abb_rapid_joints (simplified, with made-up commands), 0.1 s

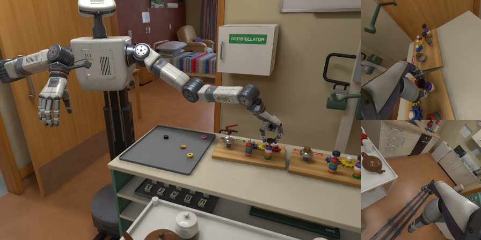R joints 88 13 -76 86 -128 90 -112, 624 21 298, 0 0 -100, 100 0 0, 96, tips 15 -12 123, 21 106 124, 4 106 125, -13 107 122, -28 104 102. L joints 36 52 16 46 1 -75 48, 452 820 116, 1 -1 -100, 0 -100 1, 28, tips 16 -26 124, 24 -69 126, 6 -69 125, -10 -40 59, -22 -40 54. Torso joints 764. Base. Camera 1474 485 640, -92 -5 -39, -4 100 -2
T_ROB_R: MoveAbsJ [88.4,13.4,-76.2,86.0,-127.5,90.3,-112.2], v10, fine, tool0;
T_ROB_R: g_MoveTo 96.0;
T_ROB_R: Set_thumb [14.9,-12.0,123.1];
T_ROB_R: Set_index [21.1,105.6,124.2];
T_ROB_R: Set_middle [3.9,106.3,125.3];
T_ROB_R: Set_ring [-12.5,106.7,121.6];
T_ROB_R: Set_little [-28.1,104.4,102.2];
T_ROB_L: MoveAbsJ [35.9,51.7,15.7,46.4,0.8,-75.5,48.4], v10, fine, tool0;
T_ROB_L: g_MoveTo 28.1;
T_ROB_L: Set_thumb [15.6,-25.5,124.2];
T_ROB_L: Set_index [23.9,-68.8,125.5];
T_ROB_L: Set_middle [6.3,-68.5,125.1];
T_ROB_L: Set_ring [-9.7,-40.1,59.4];
T_ROB_L: Set_little [-22.0,-40.0,53.9];
Set_torso [764.2];
Set_base [0.0,0.0,0.0];

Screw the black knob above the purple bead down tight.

T_ROB_R: MoveAbsJ [88.5,13.4,-76.1,86.2,-127.5,90.4,-112.1], v10, fine, tool0;
T_ROB_L: MoveAbsJ [46.1,50.1,10.4,36.8,-9.4,-79.7,63.2], v500, fine, tool0;
T_ROB_L: g_MoveTo 28.9;
T_ROB_L: Set_thumb [15.2,-25.1,124.2];
T_ROB_L: Set_index [23.9,-68.9,125.5];
T_ROB_L: Set_middle [6.4,-67.9,125.1];
T_ROB_L: Set_ring [-9.8,-40.6,62.5];
T_ROB_L: Set_little [-21.0,-40.0,56.9];
